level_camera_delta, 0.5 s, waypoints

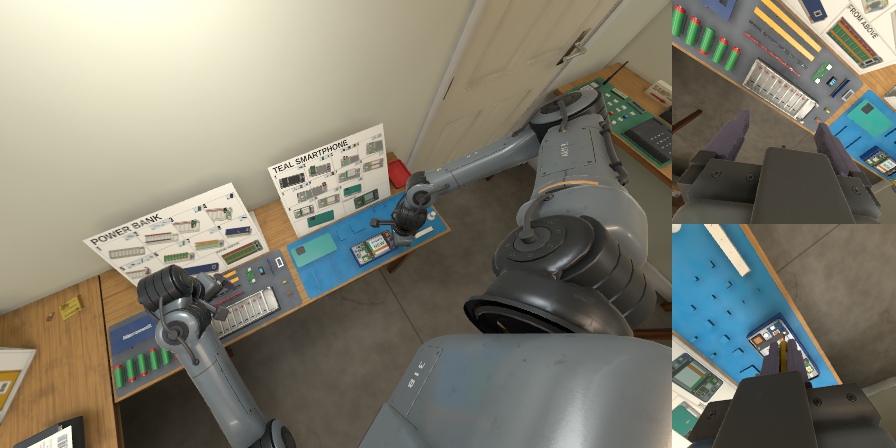R 203 811 296, 0 100 0, 7 0 -100, 12. L -317 680 79, 0 100 0, 62 0 79, 94. Base. Head -52 66. Camera 902, 0 91 41, 100 0 0

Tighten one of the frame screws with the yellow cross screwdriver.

R501501498500499500496 L500500500 B500500500
